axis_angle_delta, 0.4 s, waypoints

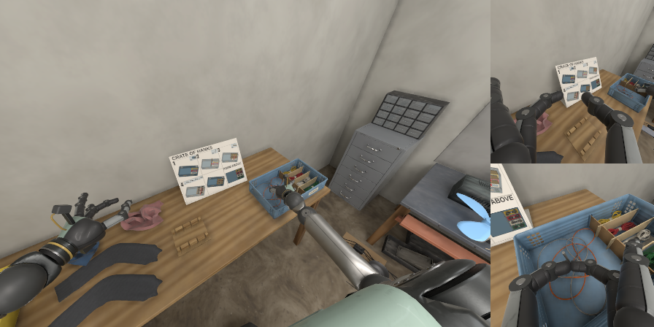R 659 -412 128, 82 -19 -54, -21 -98 3, 0, tips 0 -10 129, 23 88 141, 0 3 130, -23 91 139. L 555 236 399, 85 -48 -21, -49 -87 0, 28, tips 0 24 145, 23 -103 129, 0 -22 147, -23 -102 129. Base. Camera 133 -28 818, 73 -25 -64, -33 -94 0

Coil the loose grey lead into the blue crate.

right position: 4.9 0.0 -7.0; rotation: -0.06 0.98 -0.18 19.9; thumb: 0.0 0.3 -0.2; index: 0.0 0.3 -0.2; middle: 0.0 -0.4 -0.3; ring: 0.0 0.0 0.0
left position: 0.1 0.1 0.0; rotation: -0.66 0.68 -0.31 0.1; thumb: 0.0 0.0 0.0; index: 0.0 0.0 0.0; middle: 0.0 0.0 0.0; ring: 0.0 0.0 0.0
base: 0.0 0.0 0.0
